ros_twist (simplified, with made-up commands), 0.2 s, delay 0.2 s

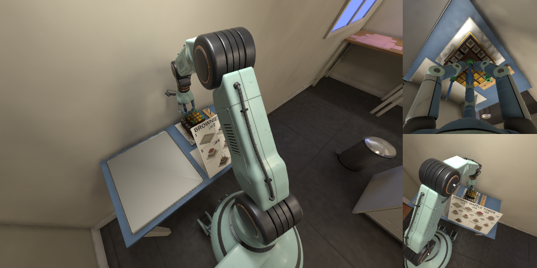R 541 -105 152, 0 0 -100, 27 -96 -1, 16, tips 0 -16 146, 14 8 146, -14 8 146. Base. Camera 32 166 700, 48 -36 -80, -60 -80 0

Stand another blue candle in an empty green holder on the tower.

twist: {linear: {x: 0.002, y: 0.000, z: 0.144}, angular: {x: 0.00, y: 0.00, z: 0.00}}
gripper: {position: 0.016}
thumb: {thumb_x: 0.000, thumb_y: 0.000, thumb_z: 0.000}
index: {index_x: 0.000, index_y: 0.000, index_z: 0.000}
middle: {middle_x: 0.000, middle_y: 0.000, middle_z: 0.000}
cmd_vel: {linear: {x: 0.000, y: 0.000}, angular: {z: 0.00}}
